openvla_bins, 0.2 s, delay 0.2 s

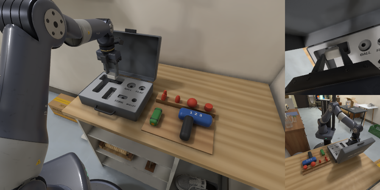R -160 -119 755, 3 74 67, 91 25 -32, 49. Camera 517, -3 -74 -67

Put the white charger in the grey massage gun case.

125 131 127 129 126 128 91
